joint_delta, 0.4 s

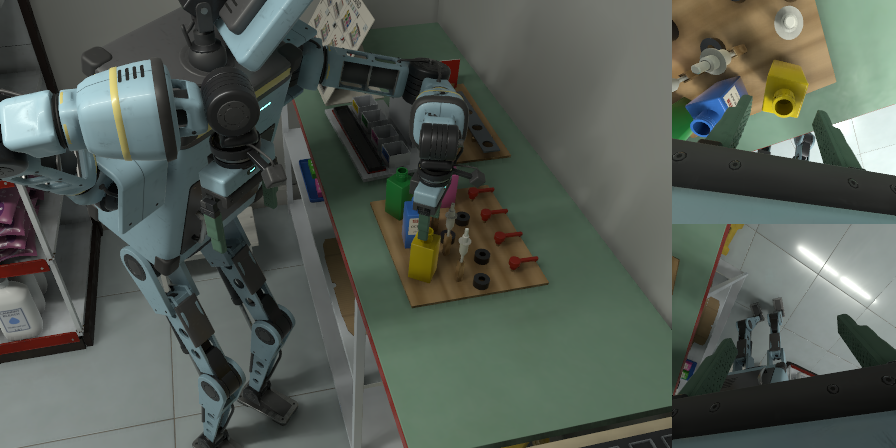R joints 1 137 47 113 -42 88 -131, 356 -244 429, 0 0 -100, 0 -100 0, 110. L joints 93 40 -73 106 80 -100 73, 468 185 161, 0 1 -100, 16 -99 -1, 67. Torso joints 467. Base. Camera 888 -787 1091, -42 62 -67, 83 56 0

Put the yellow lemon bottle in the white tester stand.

R501500500500500501500500 L462505466497455554493500
